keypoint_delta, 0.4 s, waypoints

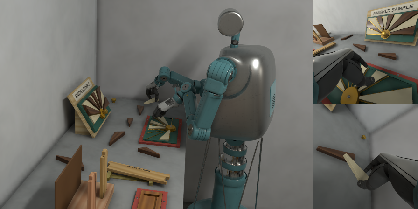R 27 698 2059, 19 95 23, -78 0 62, 18, tips 15 24 124, 15 68 126, 7 45 63. L 56 697 1764, -34 87 35, 71 0 70, 23, tips 15 -21 124, 16 -73 125, 6 -44 74. Base. Camera 1529, 2 34 94, 100 -7 0

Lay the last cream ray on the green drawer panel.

R520500454469500531483500498t501510498i501490498m500500500 L500500500503500504497500497t500501500i500500500m500500500 B500501501
